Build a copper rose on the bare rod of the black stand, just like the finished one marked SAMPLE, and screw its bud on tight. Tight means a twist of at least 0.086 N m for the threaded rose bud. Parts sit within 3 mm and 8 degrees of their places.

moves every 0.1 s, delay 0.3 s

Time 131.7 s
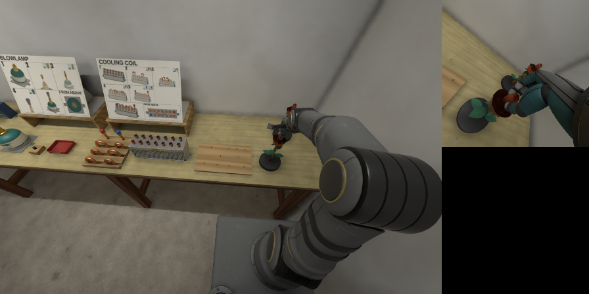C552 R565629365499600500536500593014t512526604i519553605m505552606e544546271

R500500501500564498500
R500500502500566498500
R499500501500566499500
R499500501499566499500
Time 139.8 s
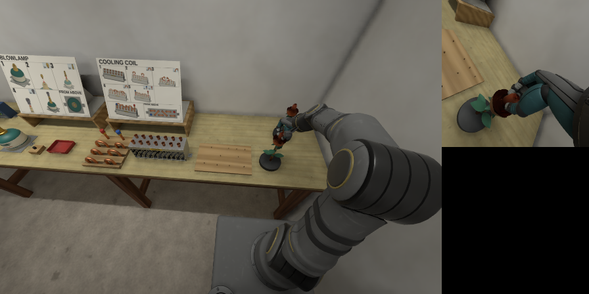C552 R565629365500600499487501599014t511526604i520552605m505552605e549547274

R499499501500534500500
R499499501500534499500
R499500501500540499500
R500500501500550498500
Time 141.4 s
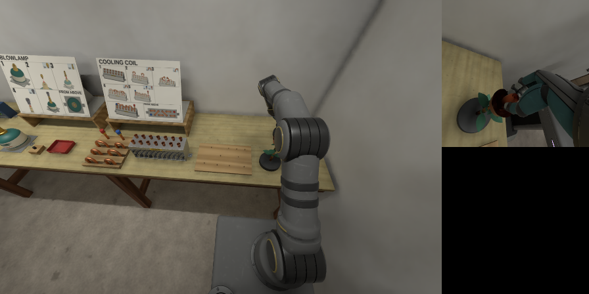C552 R565629365500600501565500424014t513525604i520552606m505552605e541564305

Rt500498500i500502500m500502500
Rt500497500i500503500m500503500
Rt500497500i500504500m500504500
hold
Rt501499500
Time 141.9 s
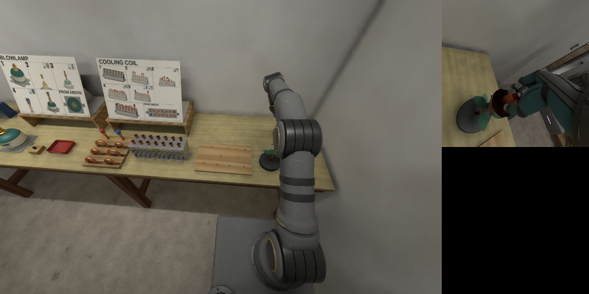C552 R565628365500600500549500413019t512523605i521554606m505554606e542569309

Ri499501500
R501500500500488500500
R501500500500467500500
R500499500500448500500
R500499500500438500500
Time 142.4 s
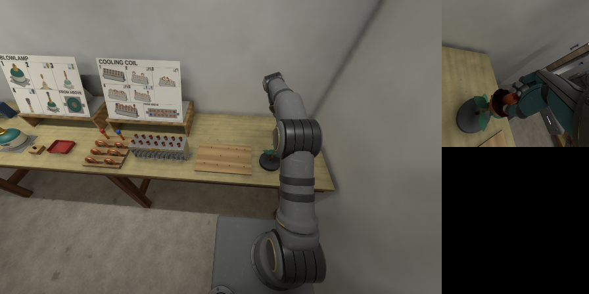C552 R565628365500600500550500413025t512520605i521558606m505558606e542569309

R500499500500435499500
R500499500500434499500
R500499499500434500500
R500499499499434500500
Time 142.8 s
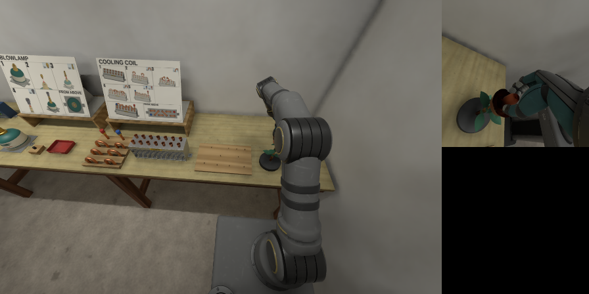C552 R565629365500600500580500441026t513520605i520559606m505558606e540560301

R500499499500435500500
R500500500500436500500
R500500500500442501500
R501499500500451500500
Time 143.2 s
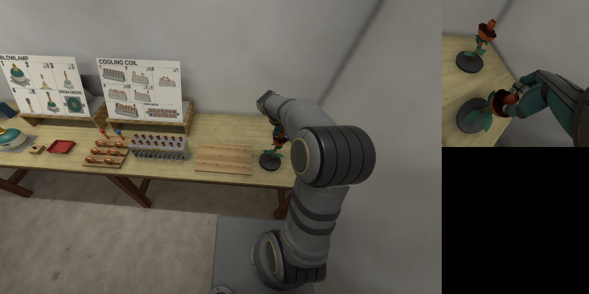C552 R565628365500600500596500527026t513520605i520559606m505558606e541550284

R502499501501460500500
R502499501501465500500
R502499501500466501500
R502499501500465500500
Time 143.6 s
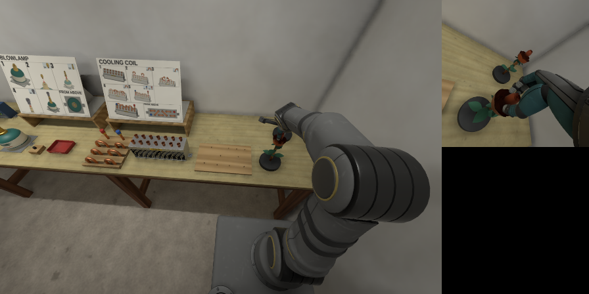C552 R564629365500600499554501584026t513520605i520559606m505558606e543547272

R501499501500464500500
R500500501500463500500
R500499501500455501500
R500499502500445501500
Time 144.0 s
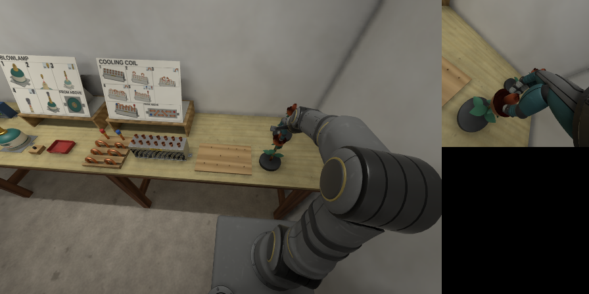C552 R564629365501600499520501598026t513520605i520559606m505558606e545546271

R501499502501437501500
R501500501501434501500
R501500500500434501500e535526539
R501500500499434501500
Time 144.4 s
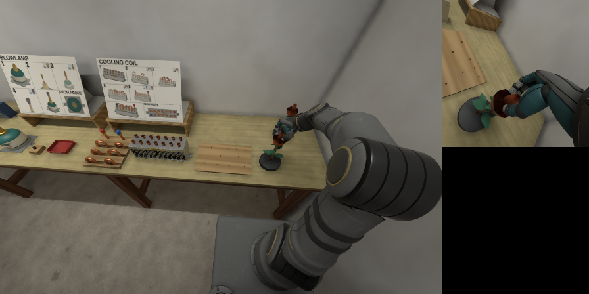C552 R565628365501600499471502596026t513520605i520559606m505558606e551548276

R501500500499434500500
R501501500499434500500
R501501499499434500500
R501501499499437500500
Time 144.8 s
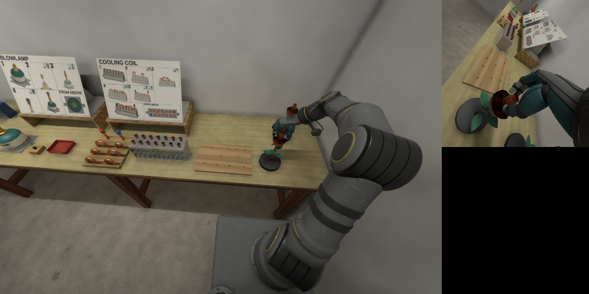C552 R564628365501600500407500538026t513520605i520559606m505558606e562556289

R500501500499455499500
R500501500499477499500
hold
Rt500503500i500496500m500497500
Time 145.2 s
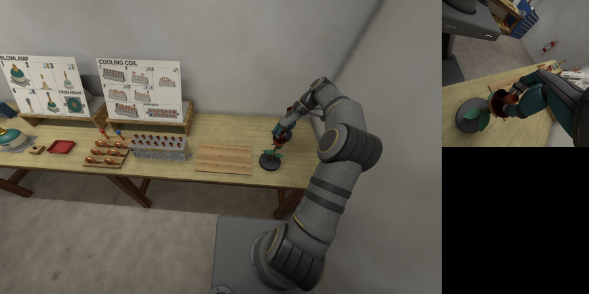C552 R565628365500600501409500459026t513520605i520559606m505558606e567570304

Rt500506500i500493500m500494500
Ri500493500
Rt500505500i500492500m500494500
Rt500499499i500497499m500494499
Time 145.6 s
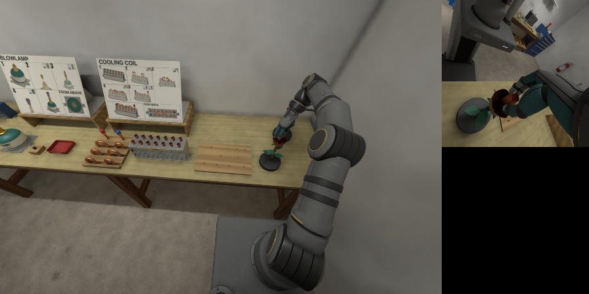C552 R565629365500600500419500442024t513521605i520558606m505557606e566574307

Rt500505498i499496498m500498498
Rt501510497i499495498m500497498
Rt501512497i499494498
Rm500496498
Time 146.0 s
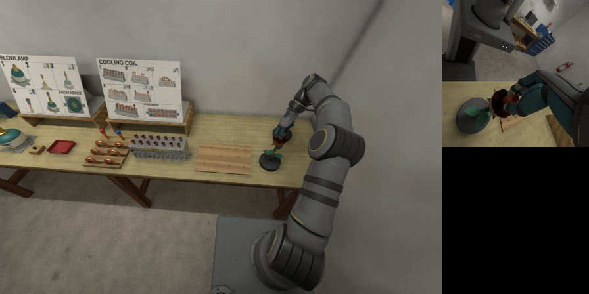C552 R564629365500600500419500442016t513523605i520552606m506551606e566574308

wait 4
R500499500
hold
hold
R500498500500522500500
R500498500500544500500t501511497
R500498499501560500500i498493498
R500499499501564500500t501512497
R499499499501566500500
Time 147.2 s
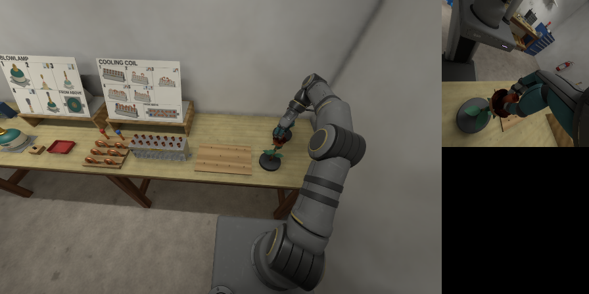C552 R564629365500600500418500443015t513524604i521552606m506552605e566573307

R499498500500566500500
R500498500500566500500
R500499500501565500500
R500499499501565500500
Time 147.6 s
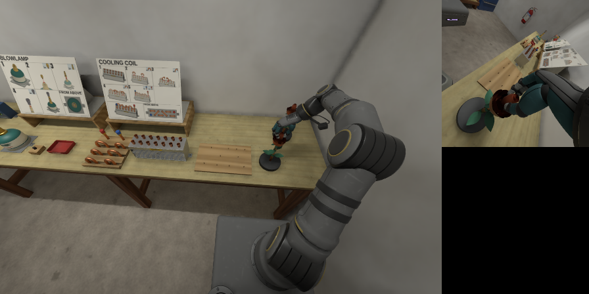C552 R564629365501600500400501509015t512524604i520551606m506552605e565560293

R500499499501564500500t504512497i499494498m499496499
R500499499501555500500
R499499500501545500500
R499499500500538500500
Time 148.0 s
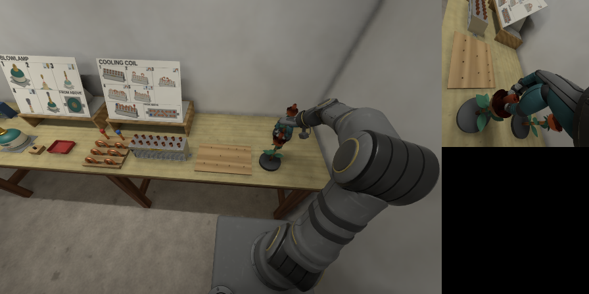C552 R564629365501600499446501584014t511524604i520551606m506552605e554550279

R499499500500535500500
R499499500500534499500
R498499500500534499500
R499499501500534499500
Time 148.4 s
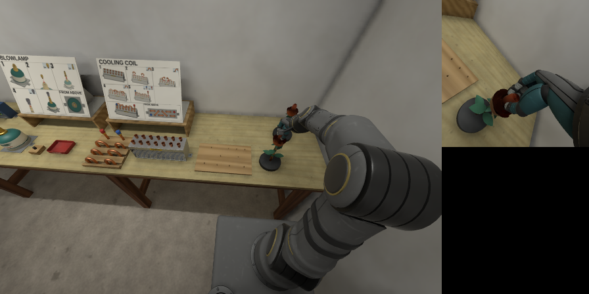C552 R565629365500600499504501600014t512526604i520552606m505553605e547547272

R499499501500540499500
R500499501500551499500i499491497m500494497
R500499501500560498500
R500498501500564498500
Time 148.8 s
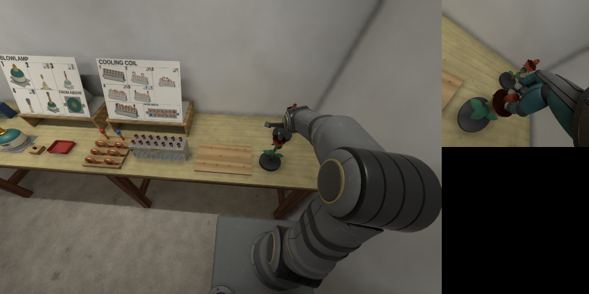C552 R564629365499600499545501589014t512526604i520552606m505553606e544546271

R499498501500565498500
R499498501500566498500
R499498501500566498500
R499498501499566499500
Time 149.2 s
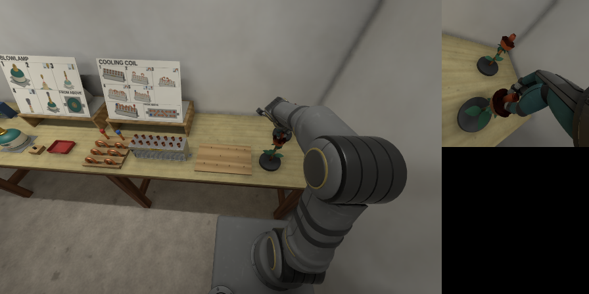C552 R565629365499600500591501542014t513526604i521552606m505552605e542549280

R500499500499566499500
R500499500499565500500
R500498500499553499500t501505499i499496499m500497500
R500498500499532499500t499500500i500501500m500501500
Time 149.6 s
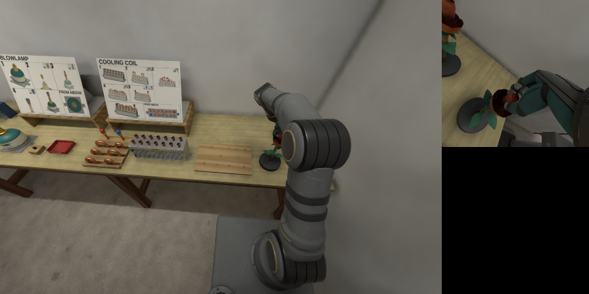C552 R565629365500600501593501464014t513526604i521552606m505552605e540557297

Rt500499500m500501500
Rt500499500i500502500m500502500
R500499500t500498500i500502500m500502500
Rt500498500i500503500m500503500
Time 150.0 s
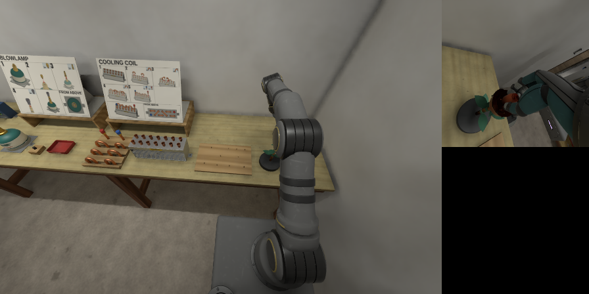C552 R565629365501600500552500414015t512525605i521553606m505553606e542569309

Rt500496500i499505500m500503500
Rt501498500i499503500m500503500
hold
hold
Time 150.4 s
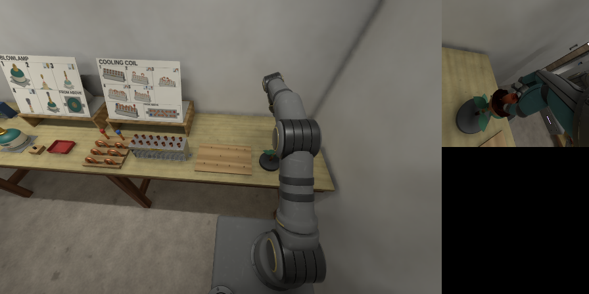C552 R565628365501600500549499413021t512522605i521556606m505556605e542569310

R500500500500488501500i500500499
R501500500500467501500
R500499500500448500500
R500499499500438500500
R500499500500434500500
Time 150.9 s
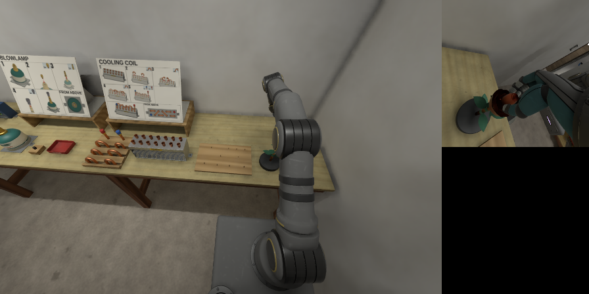C552 R565629365501600500552499415025t513521605i520558606m505558605e542569309

R500499500500434500500
R500499500500434500500
R500499499500434500500
R500499499500435500500
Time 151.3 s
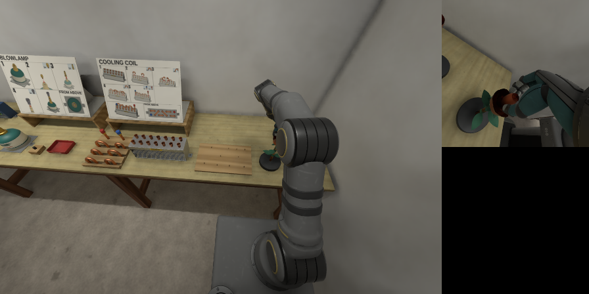C552 R565629365500600500594500467025t513521605i520558605m505558605e539557297

R500499499500436500500
R500500500500442500500
R501499500500451500500
R502499501501460501500
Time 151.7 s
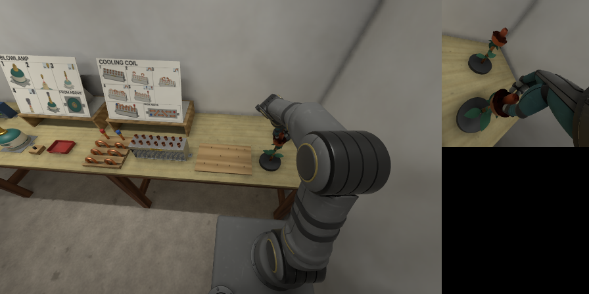C552 R564629365500600499589500546025t513521605i520558605m505558605e542549280

R502499501501465501500
R502499501500466500500
R502499501500465500500
R502499501500464500500
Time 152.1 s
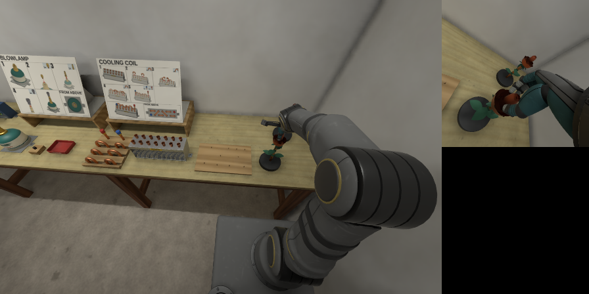C552 R564629365500600499544501590025t513521605i520558605m505558605e544546271

R501500501501463501500
R500500502501455501500
R499499502500445501500
R500499502500437500500e532515531
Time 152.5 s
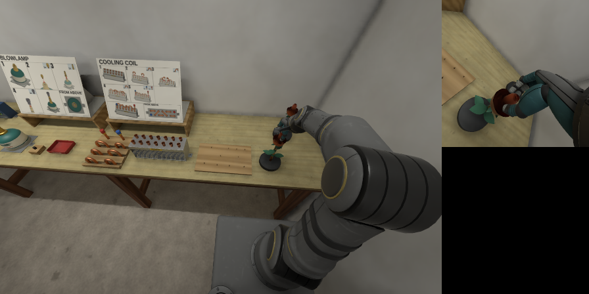C552 R565629365501600499504501600025t513521605i520558605m505558605e546547272

R500499501500434501500
R501500500500434501500
R501501499500434501500
R501501499499434500500
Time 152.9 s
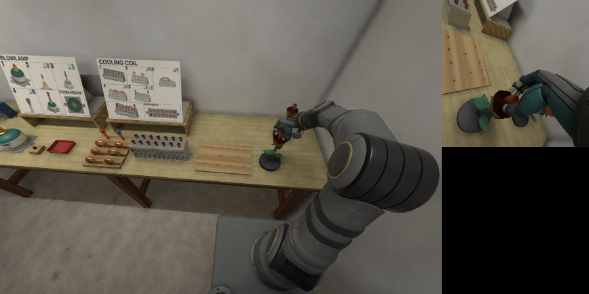C552 R564628365501600499454501589025t513521605i520558605m505558605e553550279

R501501500499434500500
R501501500499434500500
R501501500499437499500
R501500500499455499500
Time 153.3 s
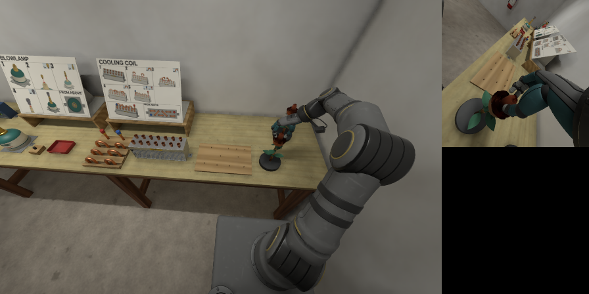C552 R564628365500600501404500528025t513520605i520558605m505558605e564560293

R500500500499476499500
hold
R500500499t500503500i500499500m500497500
Rt500506500i500496500m500495500
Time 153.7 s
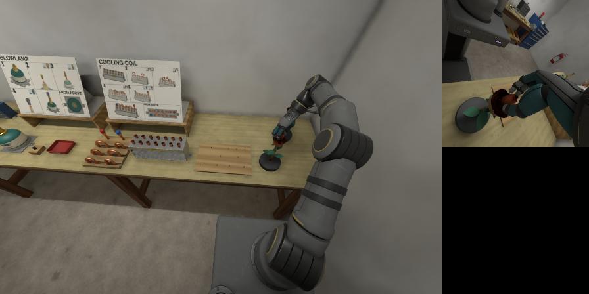C552 R564628365500600501415500447025t513520605i520558605m505558605e566573306

Rm500495500
Rt499500500i499496501m500495500
Ri499496500m500495499
Ri500495500m500495500
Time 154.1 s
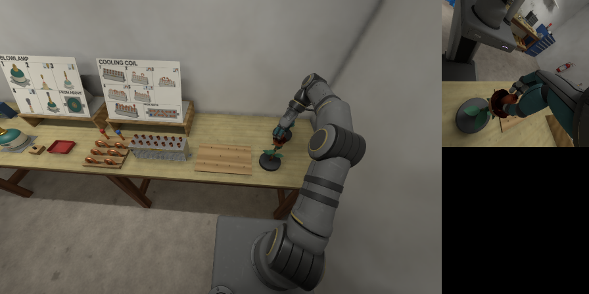C552 R564628365500600500419500441023t513522605i520558605m505557605e566574307

Ri500494500m500499500
Rt500504499i500499499
Rt501509498i499498499m500498498
Rt501511497i499497498m500496498
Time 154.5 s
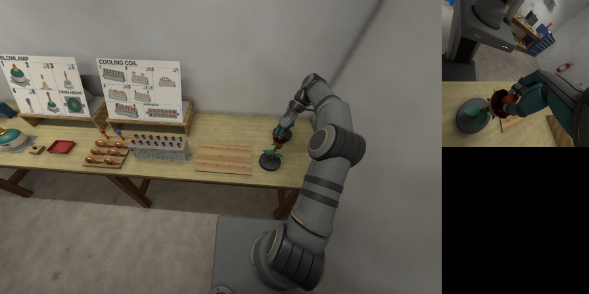C552 R564628365500600500419500442017t513522605i520552606m505551605e566574307

Rt501509498
Ri499496499
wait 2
R500500500500522500500
R500500500500544500500
R500499500500561500500
R500499500500565500500t500510497i500495498m500496498
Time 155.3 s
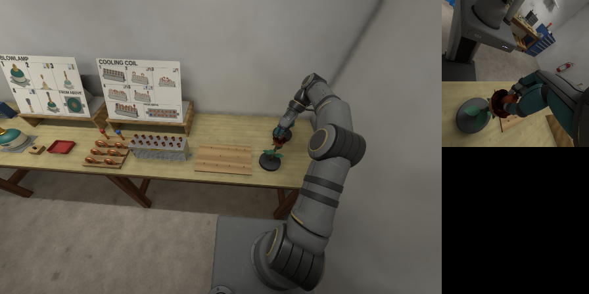C552 R564629365500600500419500442015t513524605i520552606m505551605e565574307

R500499500500566500500t501511497m500495498
R500499499501566500500t501512497i499495498
R500499499501566500500t502512497
R500499499501566500500t503512497
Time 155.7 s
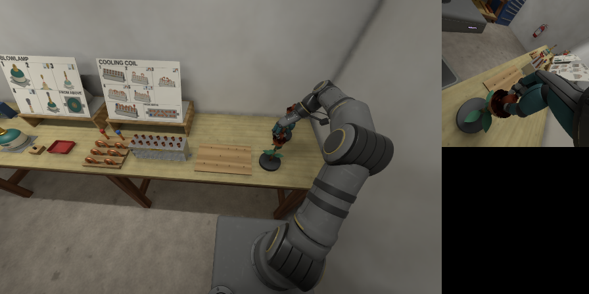C552 R564629365501600500400501499015t512523605i520551605m505550605e566563297

R500499499501566500500
R500500499501564500500
R500500499501556500500
R499499499501546500500
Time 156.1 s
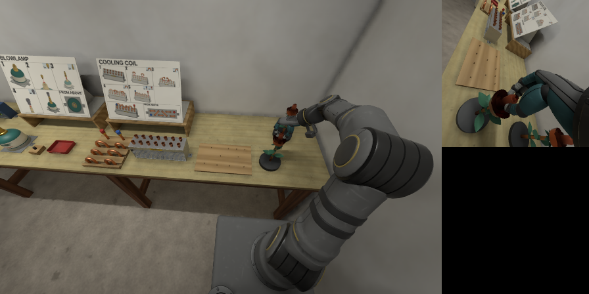C552 R564629365501600499430501571014t511524604i520551605m505550605e557552282

R499499499500539500500
R498500499500535500500t504510497i499494498m499493497
R498500500500534500500
R498500500501534500500
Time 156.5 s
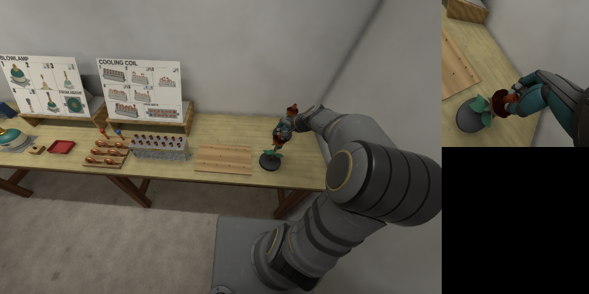C552 R565629365501600499493501600014t512525604i520552605m505551605e548547273

R499499500501535499500
R499499500500540499500
R499499501500551499500
R499499501500560499500
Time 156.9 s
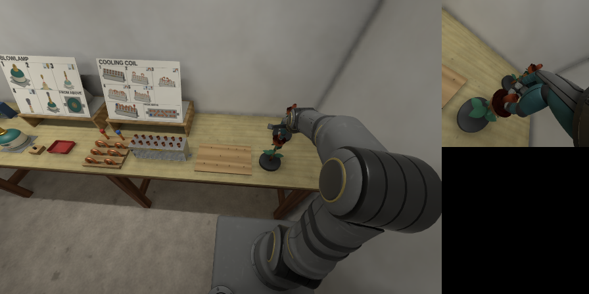C552 R565629365499600499535501594014t513525604i520552605m504551605e544546271

R499499501501564498500t501509498i499492498
R499499501500565498500
R499499501500566498500
R499499501500566499500
